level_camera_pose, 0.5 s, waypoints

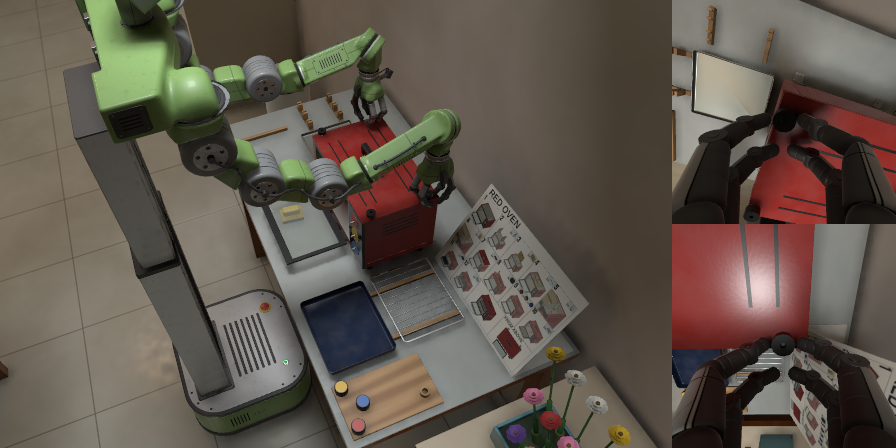R 205 1183 1064, 0 100 0, 92 0 39, 29, tips 19 -23 146, 18 22 146, -18 12 143, -18 -13 143. L 47 1183 1403, -1 100 0, 62 0 -79, 28, tips 19 22 146, 18 -22 146, -18 -12 142, -18 12 142. Base. Camera 1442, -3 77 64, 100 5 0
R551796516500600500592500539029t500500500i500500500m500500500r500500500 L512796601499600500562500421028t500500500i500500500m500500500r500500500 B500500500

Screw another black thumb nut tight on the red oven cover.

R554796520500600499503501600032t500499500i500501500m500512503r500490503 L516796599500600499597500522032t500501500i500497500m500489503r500511504
